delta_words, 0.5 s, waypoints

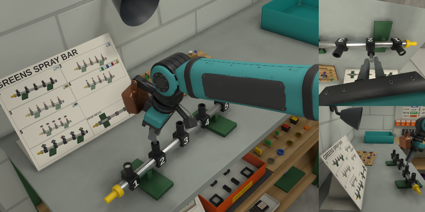R -80 635 700, -31 94 17, -49 0 -87, 15. Base. Camera 782, -6 61 79, 99 10 0

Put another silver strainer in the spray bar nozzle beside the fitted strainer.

R right 1 down 22 tipaway 0 close 2 B500500500
